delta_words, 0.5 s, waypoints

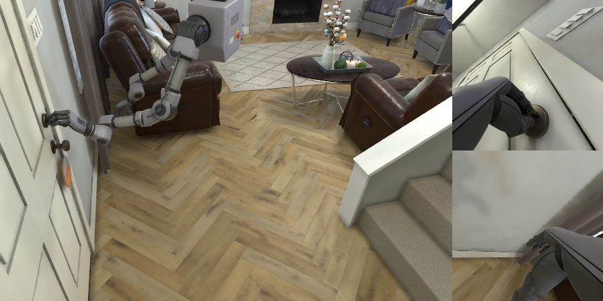R -579 1093 1788, 0 100 0, -94 0 33, 96, tips 15 -12 123, 26 105 124, 5 106 125, -16 106 122, -40 102 103. L -725 791 1253, -96 0 -26, -4 99 14, 4, tips 13 -39 124, 21 -57 126, 5 -59 125, -11 -51 122, -29 -52 109. Base. Camera 1820, 2 59 80, 100 -4 0

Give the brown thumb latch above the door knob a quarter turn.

R near 1 L up 1 near 2 tipaway 47 tipleft 13 close 4t508461476i498526487m500514493r500500500l500500500 B500500500
